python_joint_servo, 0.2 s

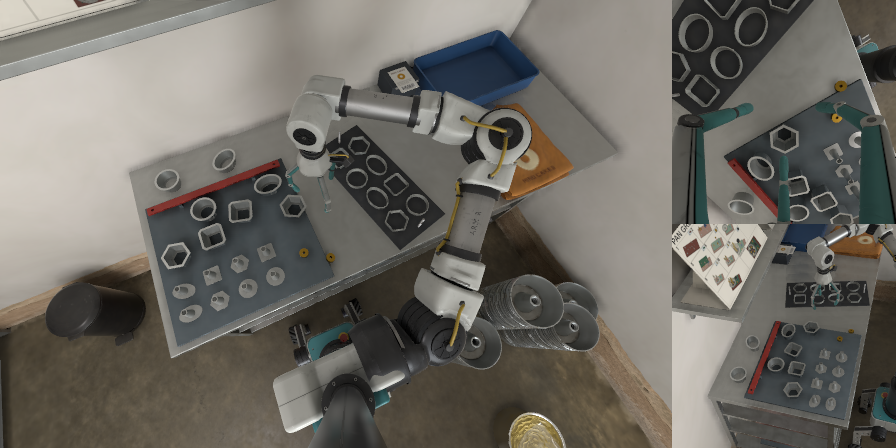R joints 128 42 -110 101 -67 88 114, 495 -130 167, 0 0 -100, -51 86 0, 109, tips 0 -59 200, 53 30 200, -53 30 200. Torso joints 276. Base. Camera 116 -29 914, 33 -14 -93, -38 -92 0
arm.servo_j([2.239, 0.728, -1.924, 1.763, -1.161, 1.541, 1.991])
arm.gripper.move(0.109)
arm.move_thumb(0.000, -0.059, 0.200)
arm.move_index(0.053, 0.030, 0.200)
arm.move_middle(-0.053, 0.030, 0.200)
torso.move(0.276)
base.move(0.000, 0.000, 0.000)

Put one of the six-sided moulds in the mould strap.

arm.servo_j([2.171, 0.638, -1.925, 1.707, -1.187, 1.486, 1.800])
arm.gripper.move(0.090)
arm.move_thumb(0.000, -0.049, 0.200)
arm.move_index(0.043, 0.025, 0.200)
arm.move_middle(-0.043, 0.025, 0.200)
